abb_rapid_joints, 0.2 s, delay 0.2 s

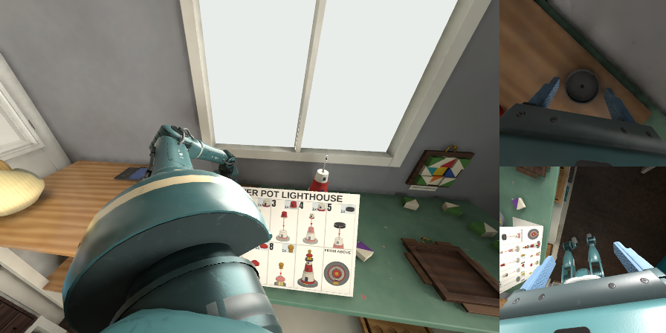R joints 112 28 -73 94 -67 115 -106, 403 -105 442, 0 0 -100, 0 -100 0, 110. L joints 63 93 -104 65 -90 44 65, 244 771 40, 2 34 -94, 100 -6 0, 84. Torso joints 432. Base. Head 65 31. Camera 67 82 583, 36 78 -52, 91 -42 0
T_ROB_R: MoveAbsJ [111.7,28.1,-72.7,93.8,-67.0,114.8,-106.2], vmax, fine, tool0;
T_ROB_R: g_MoveTo 110.0;
T_ROB_L: MoveAbsJ [63.3,93.4,-103.8,64.7,-90.4,44.3,65.3], vmax, fine, tool0;
T_ROB_L: g_MoveTo 83.9;
Set_torso [432.1];
Set_base [0.0,0.0,0.0];
Set_head [65.3,31.3];

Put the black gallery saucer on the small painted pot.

T_ROB_R: MoveAbsJ [111.7,28.0,-72.7,93.8,-67.0,114.8,-106.2], vmax, fine, tool0;
T_ROB_L: MoveAbsJ [61.4,91.0,-105.6,62.1,-87.8,41.2,64.8], vmax, fine, tool0;
Set_base [0.1,-0.1,0.0];
